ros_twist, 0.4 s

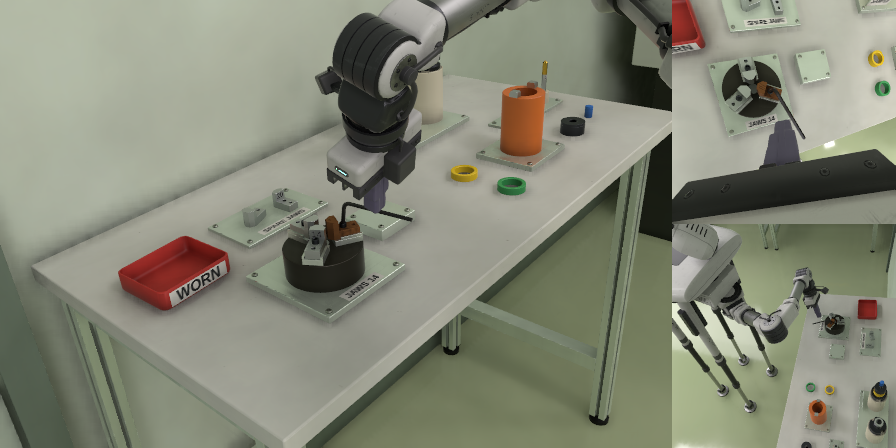R 592 197 128, 39 -20 -90, 23 -93 30, 0. Base. Camera -34 590 503, 77 -42 -48, -51 -86 -8

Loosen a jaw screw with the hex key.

twist: {linear: {x: 0.017, y: 0.028, z: -0.007}, angular: {x: 0.58, y: 0.67, z: -0.81}}
gripper: {position: 0.000}
cmd_vel: {linear: {x: 0.000, y: 0.000}, angular: {z: 0.000}}
